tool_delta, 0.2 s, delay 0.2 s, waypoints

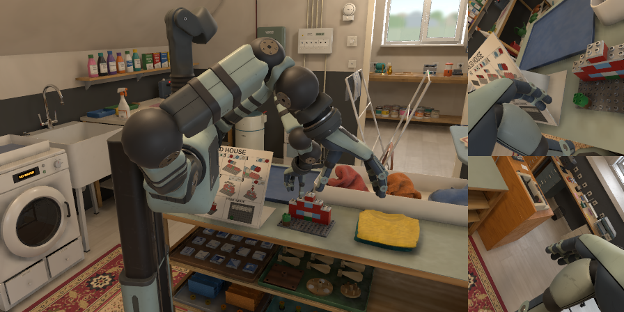R 197 260 597, 0 100 0, 99 0 -12, 81, tips 13 -10 103, 18 89 104, 3 90 105, -11 90 102. L 200 519 1163, 0 100 1, 35 1 -94, 54, tips 13 -6 104, 20 -73 105, 6 -73 105, -8 -34 55. Base. Camera 701, -1 31 95, 100 2 0

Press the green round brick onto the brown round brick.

R501499500500500500500 L498507500500500500499t500499500i501500500m500500500r500500499 B501500500
